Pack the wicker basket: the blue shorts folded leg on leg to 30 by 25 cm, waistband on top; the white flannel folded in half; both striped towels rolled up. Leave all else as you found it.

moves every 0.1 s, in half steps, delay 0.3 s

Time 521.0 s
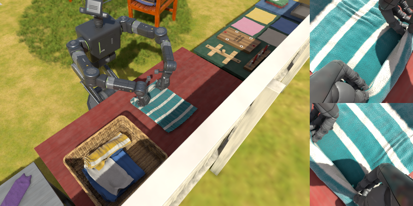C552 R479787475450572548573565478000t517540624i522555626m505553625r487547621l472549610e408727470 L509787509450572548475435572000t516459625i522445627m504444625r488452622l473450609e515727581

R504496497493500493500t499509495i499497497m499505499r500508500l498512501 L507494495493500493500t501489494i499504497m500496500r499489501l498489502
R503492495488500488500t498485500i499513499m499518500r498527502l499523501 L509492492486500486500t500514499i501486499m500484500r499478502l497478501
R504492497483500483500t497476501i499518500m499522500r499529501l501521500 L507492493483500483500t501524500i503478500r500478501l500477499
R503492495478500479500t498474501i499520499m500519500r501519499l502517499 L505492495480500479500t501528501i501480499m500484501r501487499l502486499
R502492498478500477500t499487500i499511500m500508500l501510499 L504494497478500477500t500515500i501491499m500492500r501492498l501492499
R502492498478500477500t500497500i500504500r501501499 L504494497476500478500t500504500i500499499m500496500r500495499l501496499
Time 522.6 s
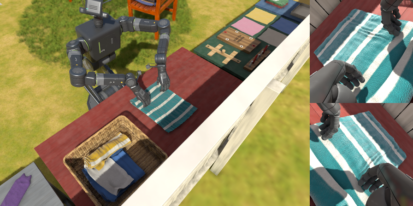C552 R484786471486598513590519461044t515517625i521576625m504576625r488577622l472579609e391720463 L514786504486598514458481589044t515483624i521424625m504424625r487424622l473422609e521720596

R495468505483500483500 L495468505481500483500
R493466507487500486500 L493466507486500486500
R491472510490500489500 L491472510488500488500
R488480512492500491500 L490478512492500491500e500486510
R484484515493500493500 L484484515493500493500e500488510
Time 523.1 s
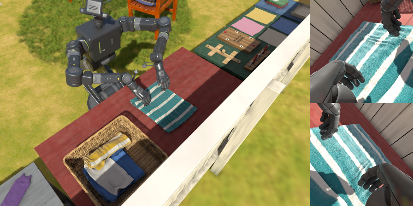C552 R485782470504600496591494460044t515517625i521576625m504576625r488577622l472579609e385717462 L516782502504600496457506590044t515483624i521424625m504424625r487424622l473422609e523718602

R481488519495500495500 L481486519495500495500e502496514
R477490522495500497500 L476492524495500497500e502502514
R474492527495500497500 L474492527495500497500
R468490530495500495500 L470492529495500497500
R465496534495500495500 L467494534497500494500
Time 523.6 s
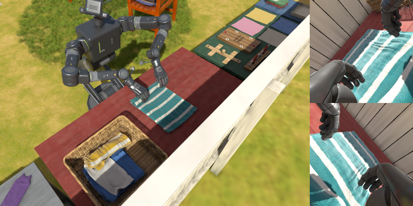C552 R482778472511599490591486460044t515517625i521576625m504576625r488577622l472579609e380717461 L513778505511599490457514589044t515483624i521424625m504424625r487424622l473422609e523717606

R467496534495500497500 L465496534497500494500
R472496529e488496498 L470496527497500496500
R479498522498500498500e492494499 L479498522498500498500
L490498512
R495498505
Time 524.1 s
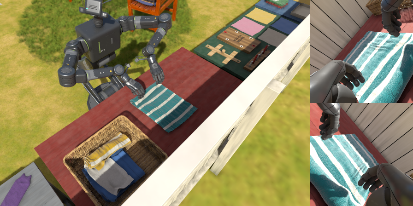C552 R475777479514598486590481461044t515517625i521576625m504576625r488577622l472579609e376717460 L506777511514598487458518589044t515483624i521424625m504424625r487424622l473422609e524717610

hold
L498498500
hold
hold
hold
hold
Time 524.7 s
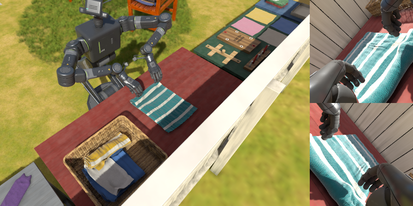C552 R473777481515598485590480461044t515517625i521576625m504576625r488577622l472579609e375717460 L504777514515598486458519589044t515483624i521424625m504424625r487424622l473422609e524717611

R498498502
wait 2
R499504504 L496504503
R499510504500500498500 L495510505498500498500
R497520507498500498500 L491522506
R495528507497500496500 L491528508497500496500
R495536509495500497500 L491536506497500496500e500520490
R497538505 L493538505497500496500
R499536504497500496500 L494538503495500497500
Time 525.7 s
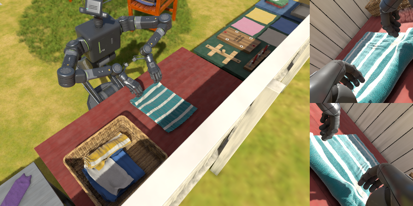C552 R473779482516598485590479461044t515517625i521576625m504576625r488577622l472579609e376719460 L503779514516598485458521588044t515483624i521424625m504424625r487424622l473422609e524720611

R498534502497500496500 L498534502
R498528502 L498528502
R498520500 L500518502
L498510502
hold
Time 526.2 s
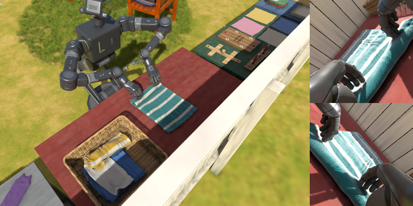C552 R472789483518597483589476461044t515517625i521576625m504576625r488577622l472579609e377726459 L502788515518597482459524588044t515483624i521424625m504424625r487424622l473422609e525726609

hold
hold
Rt500505500i500495500m500495500r500495500l500494500 Lt500495500i500505500m500504500r500506500l500506500
R500502500
Rt500505500i500495500m500495500r500495500l500494500 Lt500495500m500504500r500506500l500505500
Rt500504500i500495500m500495500r500495500l501494500 L500502502t500496500i500505500m500505500r500506500l500505500
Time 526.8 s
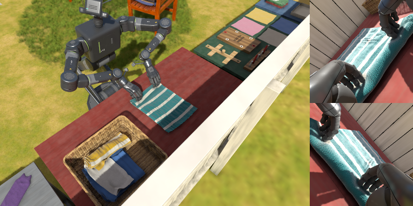C552 R472790483519597482589476461044t515517624i521576625m504576625r488577622l472579609e377727459 L502790515518597482459524588044t515483624i521424625m504424625r487424622l473422609e525727609

R498500502500500502500t500504500i500495500m500495500r500495500l501495500 Lt500496500i500505500r500506500l500505500
Rt500505500i500495500m500495500r500495500l500495500 L500500502502500502500t500496500i500505500m500505500r500506500l500505500
Rt500505500i500494500m500495500r500495500l500495500 L500500502t500496500i500506500m500505500r500506500l500505500
R498500500t500505500i500494500m500495500r500495500l500495500 L500500502t500496500i500506500m500505500r500506500l500505500
R498500500502500502500t500505500i500493500m500494500r500495500l500495500 Lt500496500i500507500m500505500r500506499l500505500
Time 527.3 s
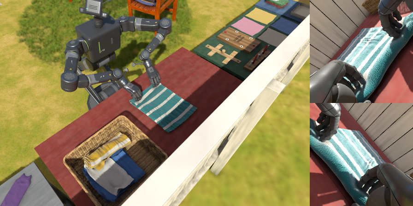C552 R472791482518597482589476461031t515524625i521570626m504570625r488569622l473569609e377727459 L502790515518597482459524588032t515476624i521429626m504430625r487433622l473431609e525727609

Rt500505500i500492500m500494500r500495500l500495500 Lt500495500i500507500m500506500r500507499l500505500
R498502500t500505500i500491499m500493499r500495500l500495500 Lt500495500i500508499m500506499r500506500l500505500
Rt500506500i500490499m500493499r500495500l500495500 L500502502502498502500t500495500m500507499r500505500l500505500
Rt500506500i500495499m500493499r500495500l500495500 Lt499494500i499504499m500507499r500506500l500505500
R498504502t500507499m500493499r500494500l500495500 L500504502502500502500t499493499m500506499r500506500l500505500
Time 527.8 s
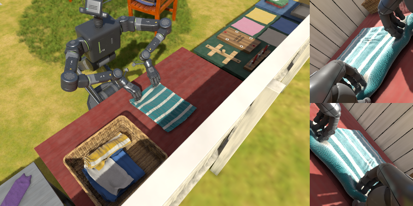C552 R473790482518597483589477461018t515531625i521565627m504563626r488560622l472560609e377726459 L502790515518597482459523588021t515471625i521435627m504436626r487444622l472439609e525727609

R498504500503500504500t500508499m500492499r500494500l500495500 Lt499492499m500507499r501506500l500505500
Rt500505499i499494498m501497498r500496499e506492501 L501504504502500502500t499491499i500502499m500502499l500505500
Rt501517494i499487496m501493496r500497499l501499500 Lt500490497i500507498m500504498r501497499l501498500
Rt503531487i498480493m501489495r500497499 Lt501476491i500515496m501509496l501497500
Rt504538480i498475490m501486494 Lt503465483i499522493m501513495
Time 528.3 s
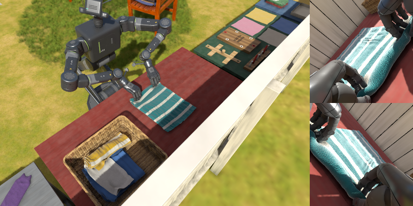C552 R473790482518597484589477461011t515535625i522562627m503559627r487553622l472553609e377726459 L502790514517597483458523588014t516467625i521437626m504440627r487450623l472446609e525727609

R496506501m501486494 Lt503465481i499522491m501513494
R496506501 Lt503468482l500501500
Lr500501500
Ri495479491 Lt502469483
Lm500513494
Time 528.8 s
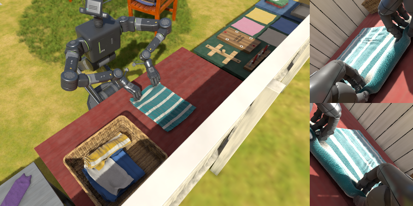C552 R473790482517597484589478461005t517539625i524558626m504559626r487552622l473552609e378725459 L502790514517597483458523588004t517459623i522439626m504441626r488447622l473445609e525727609

hold
R499506504
Li497522491
R495506509 L497506509504500501500
R490504512503500504500i491481492 L492504513505500503500e498490498
R483498519505500505500 L483500521507500505500
R474492527508500509500i493479491 L474494529507500507500
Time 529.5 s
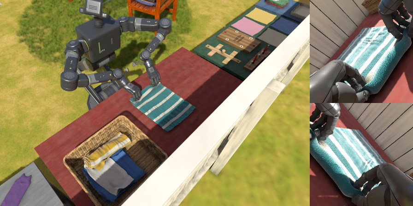C552 R473790482517597484589478461004t520538625i528556626m504558626r487551622l473552609e377725459 L502790514517597483458523588003t518458623i523439626m503441626r488447622l473446609e525727609

R470486529510498512500i499477489 L469486532512500510500
R470478529515500516500 L471478531517500515500
R475472522515500518500 L476474526517500517500r500502499
R481474517514500514500i496477490 L481476519515500516500
R488482512510500511500 L488482512510500511500
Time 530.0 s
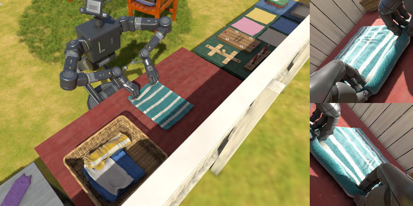C552 R469789486513598488590484460003t517541624i519559626m504557626r487550622l473552609e376723459 L498789519513598487457517589003t518458623i523439626m503441626r488447622l473446609e525724610

hold
Ri495478490 Lr500501500
hold
hold
hold
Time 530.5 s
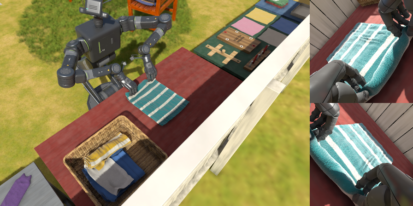C552 R464785490502600497591497459002t520540624i525558626m504557626r487550622l473552609e375718460 L494785523502600497456503590002t518458623i523440626m503442626r488447622l473446609e524719612

R500494500505500503500 L500494498505500503500
R504490497507500507500i497477490 L503490495507500507500
R507486493512500512500 L509486492512500512500
R509484490517500517500e517476507 L511486490517500517500m502512495
R512486488520500521500 L514486487522500521500t502468483l500501500
R514490487522500523500 L515490483522500523500e494486477
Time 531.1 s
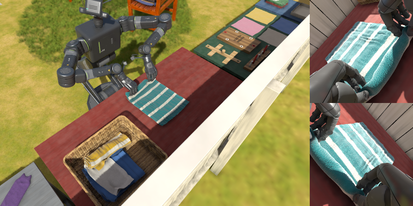C552 R465784490500600500591501459002t519540624i523559626m504556626r487550622l473552609e375718460 L494784522499600500456499590002t518458623i523440626m503442626r487447622l473446609e524718611

R516496485522500523500 L517494483522498523500
R517496483522500523500 L517498483522500523500
R519498483522500523500 L519498483522500523500
R519498481522500523500 L519500481522500523500
R519502481522500523500 L519500481522500523500
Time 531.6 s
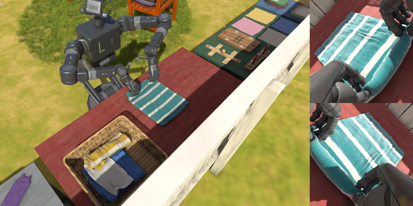C552 R467782487482597517589523461002t520540624i524558626m504556626r487550622l473552609e380714461 L498782519482597517458477588002t518459624i523440626m504443626r487448622l473447609e523715607

R519502481522500523500 L519502481522500521500
R521506482522500523500 L519506481522500521500
R519510481522500523500 L519510481522500521500t502467482m500512495
R519516481522500521500 L519516483522500523500r500501500
R517516483519500519500 L517518483520500521500
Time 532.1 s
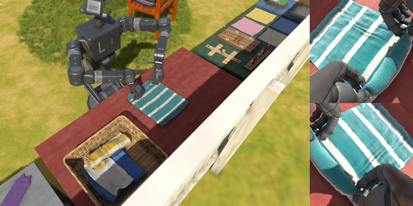C552 R472782483464587534582546467002t520540624i524558626m504556625r487550622l473552609e390717463 L502782515465587534465454582002t518459624i523441626m505443626r488448622l473447609e521718598

R514516487517500515500 L514516487517500515500
R509510492512500512500t501535481 L509510490512500510500
R503504495 L504504497
Re513498506
Le497496494
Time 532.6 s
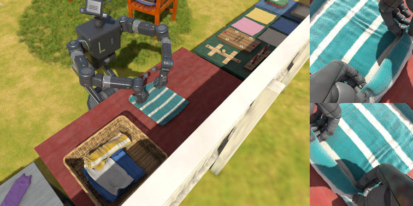C552 R476786479451573548573564477002t519540624i524558626m504555625r487550622l473552609e403725468 L506786511451573548475436572002t518459624i523442625m504444626r487449622l473447609e517726584

R498498502
hold
hold
hold
hold
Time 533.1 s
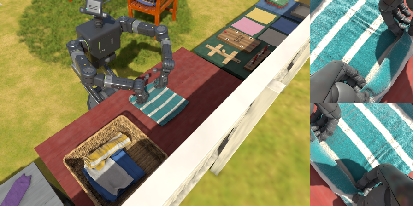C552 R476786479450572548573565477002t519540624i524558626m504555625r487550622l473552609e404724468 L506786511450572548475435572002t518459624i523442625m504444626r487449622l473447609e516725583

R500496500497500496500t501534482i495479491 L500496500498500498500t502467482
R502496498493500493500t499522489i496488494m500497497r500506501l498506501 L502494498493500493500t500479490i498511495m501504497r500494500l499494501
R504494497488500488500t495497499i496503499m500511500r500513501l498517501 L503494495488500488500t498504499i498495499m500490499r500486501l498488501
R504492497483500483500t493479500i493516499m500515500r500524500l499520501 L506492497483500483500t497522501i499484500m500486499r500482500l499478500
R503492495480500479500t496476501i497517500m500519501l501516500 L506494497480500479500t497525501i499483500m500486499r500481499l501485500
R501492496478500479500t498480500i498516499l501509499 L504492497478500479500t498521500i500487500m500487500r500488499l501490499
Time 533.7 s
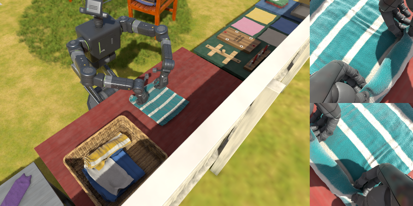C552 R476786478452574547574563476002t522539624i528557626m504555625r487551622l472554609e404724468 L506786511452574547474437573002t518459624i522441625m504443626r487447622l472446609e516725584

R502494498478500479500t500493500i499506500m500507500r500505500l501506499 L502494498478500477500t500508499i500495500m500493500l501494499
R502492498478500477500t500499500i500501500m500501500l501504499 L502494500478498477500t500501500i500499500r500498500e511482531
R504494497478500477500 L504494497478500477500i500501500
R503494495478500477500t500501500e477484494 L506494497478500479500
R505494495478500477500i500499500 L505494495478500479500
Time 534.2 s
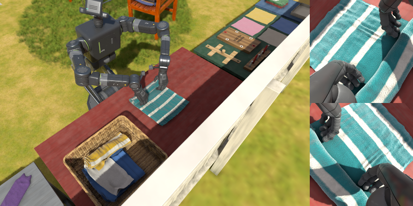C552 R478785477464587534582547467046t515516624i521577625m504577625r487575622l472576610e397720465 L508785509465587534465454581046t514484624i521423625m504423625r487424622l472424609e519721591

R505496495478500477500 L505496495478500477500
R507496495478500477500 L505496493478500477500
R507496493478500479500 L507496493478500477500
R505494495478500479500 L507494495476500478500e503490516
R504492497478500479500 L504492497478500479500
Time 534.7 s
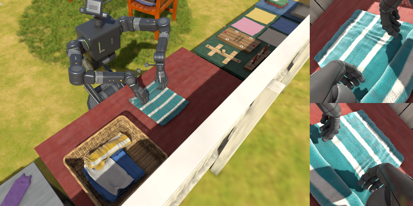C552 R480785475482597517589524461044t515517624i521576625m504576625r487576622l473578609e390717463 L510785507482597518458476588045t515483624i521424625m504423625r487424622l472422609e521718597

R498480502480500479500 L498480502481500481500
R495472505483500481500 L495472505483500483500
R493466507485500484500 L493466507485500484500
R491470508488500488500e488488500 L491470510488500488500
R490478512490500491500 L488478512490500491500
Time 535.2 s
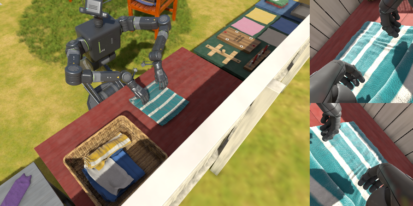C552 R482783473499600500591501459044t515517624i521576625m504576625r487576622l473578609e385716462 L512783505499600501456499590045t515483624i521424625m504423625r487424622l472422609e522716602

R486484514493500493500 L486484514493500493500
R481488519495500495500 L483486517493500493500
R477488522495500495500 L477488522495500495500
R472490527495500495500 L472490527495500495500
R470492529495500495500 L470492529495500495500e503496516
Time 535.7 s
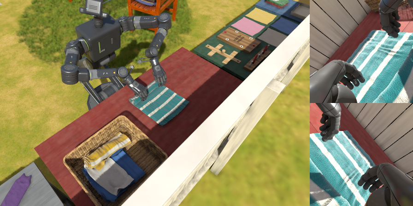C552 R480777475510599490591487460044t515517624i521576625m504576625r487576622l473578609e380714462 L510777507510599490457513589045t515483624i521424625m504423625r487424622l472422609e523714607

R467496532495500495500 L469494532495500495500e503496516
R467496532495500495500 L467496532495500495500e502496514
R472496529495500497500 L472496527
R479498522 L479498522497500496500
R490498512 L490500512
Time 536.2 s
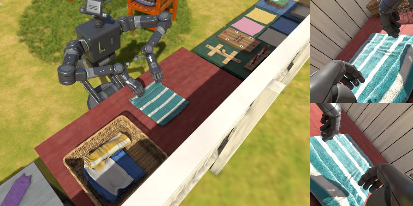C552 R474776480514598487590482460044t515517624i521576625m504576625r487576622l473578609e377714461 L504776513514598486457519589045t515483624i521424625m504423625r487424622l472422609e523714610

R495498505500500500500 L495500507
R498498502
hold
hold
R498504502 L496504503
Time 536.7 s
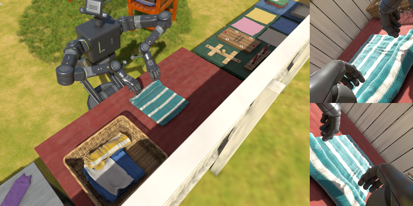C552 R470775484516598485589479461044t515517624i521576625m504576625r487576622l473578609e375715460 L500775517516597484458521588045t515483624i521424625m504423625r487424622l472422609e523714612

R499512504 L495512505
R499524504498500498500e508510499 L493524509
R499530506 L492530512498500498500
R497536507 L494538511
R497538505498500498500 L495540507498500498500
R498540502 L497540505498500498500
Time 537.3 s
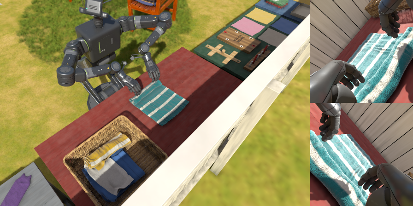C552 R470779485516597484589479461044t515517624i521576625m504576625r487576622l473578609e375716460 L500778518516597484458521588045t515483624i521424625m504423625r487424622l472422609e524716611

R498538502497500496500 L498536502
R500530502 L498530502498500498500e498518490
R498520502 L498520502
R498510500 L498508500
Lm500501501
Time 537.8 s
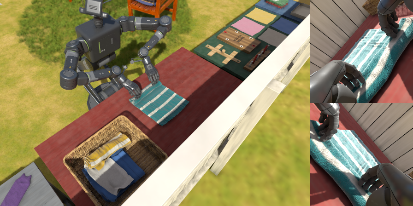C552 R470788485518597482589476461044t515517624i521576625m504576625r487576622l473578609e377722460 L499788519518597483458523588045t515483624i521424625m504423625r487424622l472422609e525723611

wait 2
Li500501501
Rt500505500i500495500m500495500r500494500l500495500 Lt500495500i500504501m500506500r500505500l500506500
Li500505500
R500500500t500505500i500495500m500495500r500494500l500495500 L500502502t500495500i500507500m500506500r500505500l500506500
Rt500504500i500495500m500494500r500494500l500495500 L500502502t500495500i500507499m500506499r500505500l500505500
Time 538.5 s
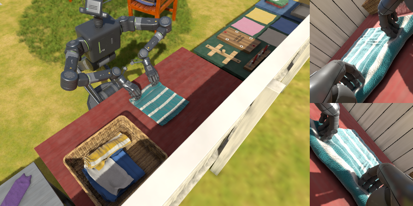C552 R470790485519597482589476461044t515517624i521576625m504576625r487576622l473578609e377725460 L499790519518597482458524588044t515483624i521424626m504424626r487424622l472422609e525724610

Rt500504500i500495500r500494500l500495500 Lt500496500i500507500m500506500r500505500l500505500
R498500500500500502500t500504500i500494500m500494500r500494499l500495500 L498502502502500502500t500496500i500507500m500506500r500505500l500505500
Rt500504500i500494500m500494500r500494499l500495500 Lt500495500i500507500m500506500r500505500l500505500
R498502500502500502500t500504500i500493500m500494500r500494500l500495500 L500502502t500495500i500509499m500507499r500505500l500505500
R498502502502500502500t500505500i500493499m500493499r500495500l500495500 Lt500495500i500509499m500507499r500505500l500505500
